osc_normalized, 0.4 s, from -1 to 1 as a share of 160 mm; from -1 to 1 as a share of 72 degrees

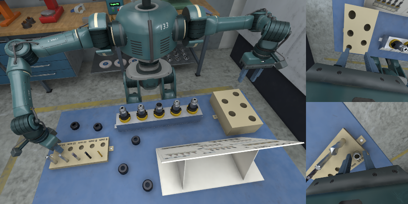R 424 -479 44, 0 0 -100, -51 -86 0, 33. L 316 397 237, 0 0 -100, -8 -100 0, 46. Base. Camera 760 -64 690, -64 6 -77, 13 99 -3

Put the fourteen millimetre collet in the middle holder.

[-0.003, 0.001, 0.021, 0.000, 0.000, 0.000, 0.78, 0.000, 0.000, 0.000, 0.000, 0.000, 0.000, 0.17, 0.000, 0.000, 0.000]
